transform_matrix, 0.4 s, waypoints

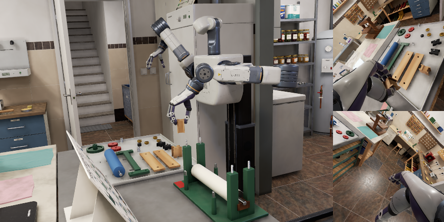R 193 -596 380, 0 0 -100, 100 0 0, 96, tips 15 -12 123, 21 106 124, 4 106 125, -13 107 122, -28 104 102. L 445 392 209, 0 0 -100, -87 50 0, 23, tips 16 -28 124, 21 -67 125, 4 -66 125, -13 -65 122, -27 -63 109. Base. Camera 914 1488 501, -34 -92 -20, -93 36 -6
right matrix: -0.001 1.000 0.000 0.193 1.000 0.001 -0.001 -0.596 -0.001 0.000 -1.000 0.380; gripper: 0.096; thumb: 0.015 -0.012 0.123; index: 0.021 0.106 0.124; middle: 0.004 0.106 0.125; ring: -0.013 0.107 0.122; little: -0.028 0.104 0.102
left matrix: -0.499 -0.867 -0.003 0.445 -0.867 0.499 0.003 0.392 -0.001 0.004 -1.000 0.209; gripper: 0.023; thumb: 0.016 -0.028 0.124; index: 0.021 -0.067 0.125; middle: 0.004 -0.066 0.125; ring: -0.013 -0.065 0.122; little: -0.027 -0.063 0.109
base: 0.000 0.000 0.000

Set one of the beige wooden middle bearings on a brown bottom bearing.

right matrix: 0.000 1.000 0.000 0.193 1.000 0.000 -0.001 -0.596 -0.001 0.000 -1.000 0.379
left matrix: -0.188 -0.982 0.001 0.451 -0.982 0.188 0.005 0.423 -0.005 0.000 -1.000 0.222; gripper: 0.008; thumb: 0.015 -0.050 0.117; index: 0.021 -0.053 0.122; middle: 0.005 -0.061 0.123; ring: -0.011 -0.061 0.120; little: -0.027 -0.064 0.109
